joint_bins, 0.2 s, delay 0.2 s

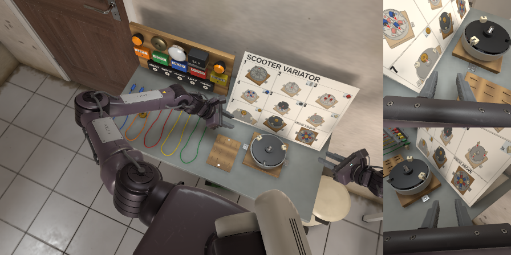R joints 79 66 -107 95 -23 22 -122, 540 -207 117, 32 69 -66, 91 -42 0, 29. L joints 58 64 -88 99 -26 9 -124, 518 166 80, 34 -65 -68, -88 -47 0, 35. Torso joints 794. Base. Camera 28 48 1093, 35 22 -91, 50 -86 -1

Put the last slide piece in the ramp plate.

128 128 128 128 128 128 128 68 117 135 128 133 147 109 140 82 128 128 128 128
